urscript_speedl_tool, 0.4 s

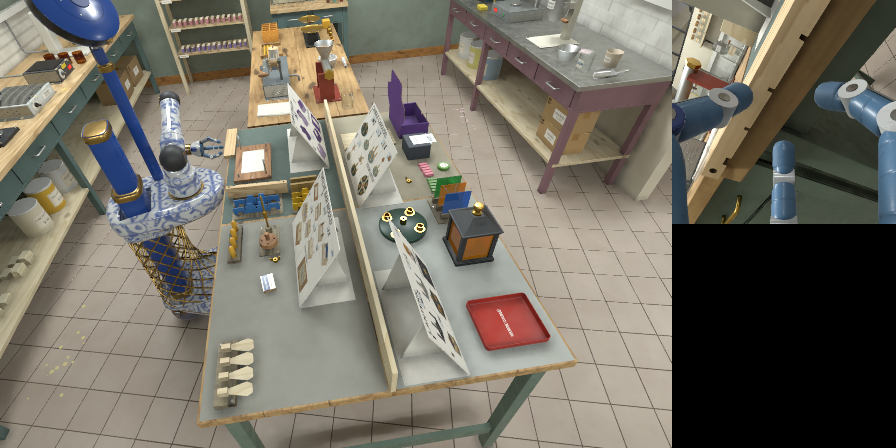R -695 1102 1768, 99 6 13, -5 100 -2, 49, tips 0 -32 146, 28 16 147, -28 16 147. Base. Camera 1095, -4 70 72, 100 6 0

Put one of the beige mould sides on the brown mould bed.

speedl(in_tool([-0.003, -0.003, 0.013, 0.00, 0.00, 0.00]), a=5)
rq_move(165)
set_thumb([0.000, 0.000, 0.000])
set_index([0.000, 0.000, 0.000])
set_middle([0.000, 0.000, 0.000])
set_base([0.000, 0.000, 0.000])
